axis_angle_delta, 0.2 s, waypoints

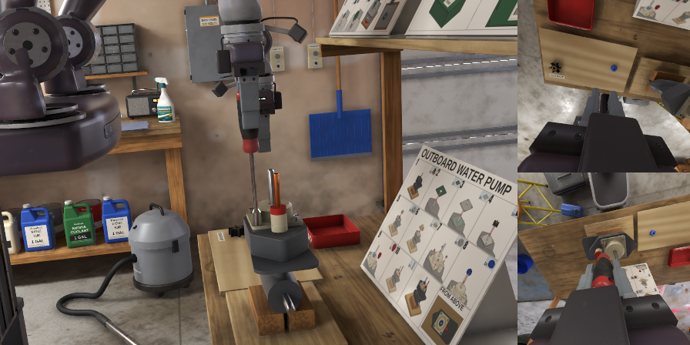R 377 -131 390, 0 -1 -100, 0 100 -1, 33. L 437 184 284, 0 0 -100, 1 -100 0, 19. Base. Camera 267 -1110 533, 12 97 -23, 99 -14 -7

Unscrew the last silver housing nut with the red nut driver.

right position: 0.0 0.0 0.0; rotation: -0.74 -0.52 -0.42 0.1; gripper: 4.8
left rotation: -0.26 -0.08 -0.96 0.1
base: 0.0 0.0 0.0
